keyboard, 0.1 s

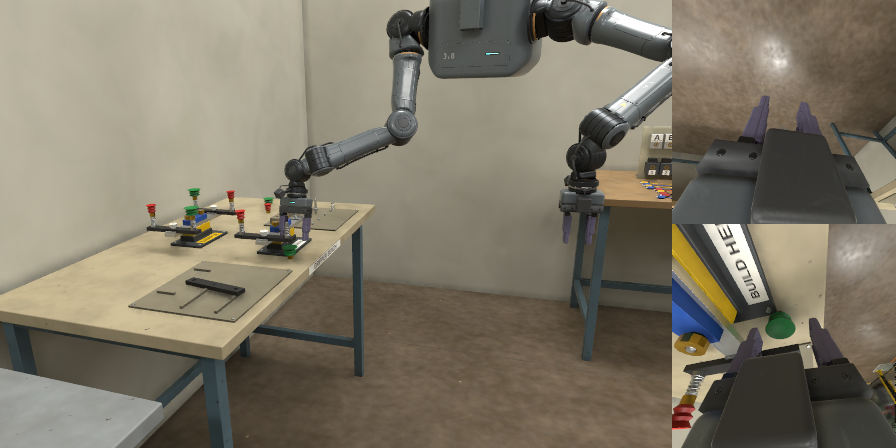R -146 479 1528, -9 97 -24, 93 -1 -38, 68. L 602 407 1215, 0 100 0, -96 0 29, 41. Base. Camera 544, -1 28 96, 100 3 0

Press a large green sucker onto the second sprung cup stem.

R> a1 e1
